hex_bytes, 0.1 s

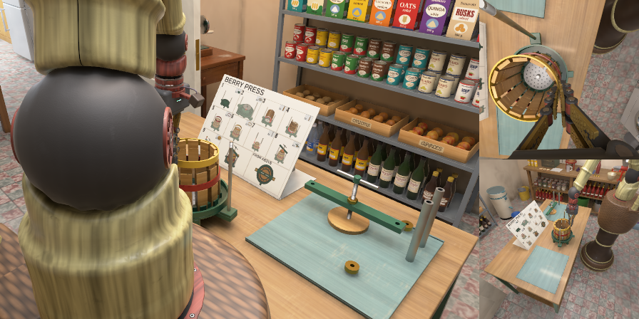R -149 466 855, -2 100 1, -52 0 -85, 3. Base. Camera 678, 2 48 88, 100 -4 0

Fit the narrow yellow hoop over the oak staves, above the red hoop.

8027FC80F7F38047FFFFF800800800
